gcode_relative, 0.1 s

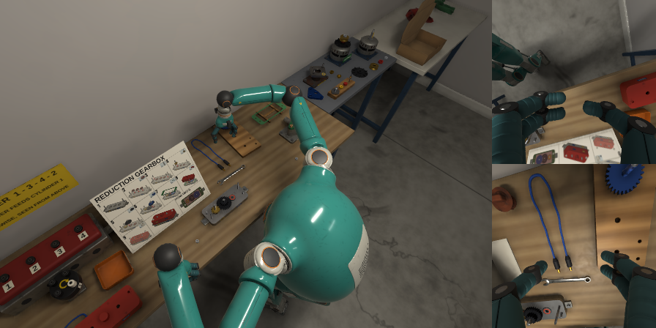R 550 -250 135, 3 6 -100, -42 -91 -7, 80, tips 0 -49 146, 12 48 147, -12 48 147. L 297 397 199, -1 0 -100, 62 78 -1, 22, tips 0 20 129, 12 -19 130, -12 -19 130. Base. Camera 10 514 1195, 28 -52 -81, -87 -50 2

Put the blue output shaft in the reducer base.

T1 G91 G1 X11.9 Y-19.8 Z-0.8 A-0.3 B0.3 C-8.3 S79.8
T2 G91 G1 X0.0 Y0.0 Z0.0 A0.0 B0.0 C0.0 S22.2
